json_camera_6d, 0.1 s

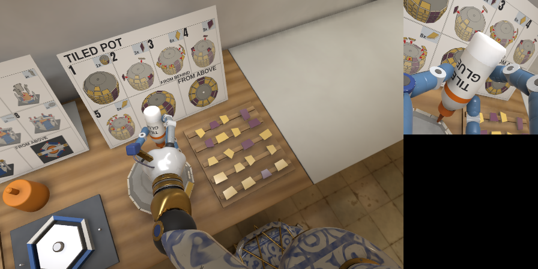R -102 -12 572, -23 -71 67, 97 -21 11, 44, tips 0 -30 147, 25 18 145, -23 18 145. Base. Camera 713, 5 -40 -91
{"arm": {"position": [-0.102, -0.012, 0.572], "rotation": [-0.064, -0.677, -0.734, 0.972, -0.209, 0.108], "gripper": 0.044, "thumb": [0.000, -0.030, 0.147], "index": [0.025, 0.018, 0.145], "middle": [-0.023, 0.018, 0.145]}, "base": [0.000, 0.000, 0.000]}

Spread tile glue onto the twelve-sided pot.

{"arm": {"position": [-0.117, -0.006, 0.572], "rotation": [-0.089, -0.676, -0.732, 0.970, -0.225, 0.089], "gripper": 0.030, "thumb": [0.000, -0.017, 0.142], "index": [0.020, 0.010, 0.143], "middle": [-0.017, 0.010, 0.143]}, "base": [0.000, 0.000, 0.000]}
